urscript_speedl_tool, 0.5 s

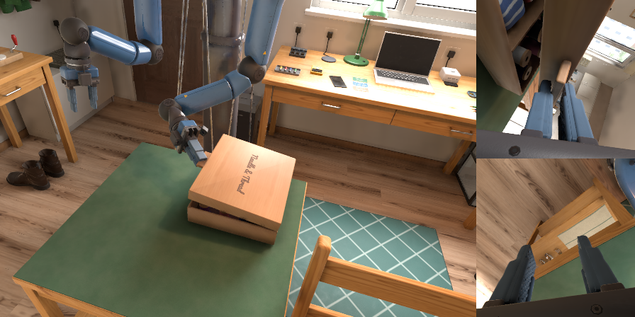R -455 513 877, -5 99 -16, 71 15 69, 50. L -68 566 704, 52 23 -83, 29 -95 -8, 13. Base. Camera 1465, 5 62 79, 100 -8 0

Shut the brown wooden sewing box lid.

speedl(in_tool([0.000, 0.000, 0.000, 0.00, 0.00, 0.00]), a=5) # right
rq_move(119) # right
speedl(in_tool([0.003, -0.050, 0.004, -0.12, 0.00, 0.09]), a=5) # left
rq_move(220) # left
set_base([0.000, 0.000, 0.000])
